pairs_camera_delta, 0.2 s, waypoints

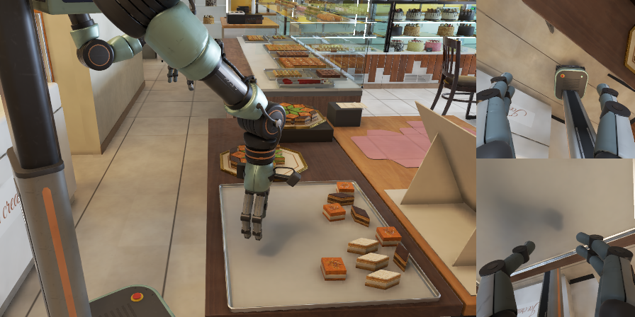R 42 136 852, -1 91 41, -28 39 -88, 64, tips 0 -41 145, 12 40 146, -12 40 146. L -210 -282 1473, -1 91 41, 57 34 -75, 126, tips 0 75 145, 12 -74 147, -12 -74 147. Base. Camera 546, 1 -91 -41

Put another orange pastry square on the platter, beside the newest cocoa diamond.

R: position x=+0 y=-1 z=+1 grip=+1 thumb thumb_x=+0 thumb_y=+0 thumb_z=+0 index index_x=+0 index_y=+0 index_z=+0 middle middle_x=+0 middle_y=+0 middle_z=+0 | L: position x=+0 y=+0 z=+1 | base forward=-5 left=-12 turn_left=+0.9
